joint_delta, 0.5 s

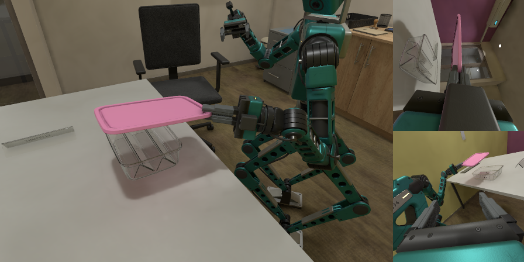R joints 38 27 -13 116 -66 81 -25, 363 -54 220, -18 97 -15, 97 15 -18, 94. L joints -14 17 74 128 80 -53 46, 310 554 188, 97 22 11, -7 -21 97, 8. Torso joints 20. Camera 161 1083 498, 26 -79 -55, -95 -31 -1

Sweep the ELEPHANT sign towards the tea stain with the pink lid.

L628639261489164499649492
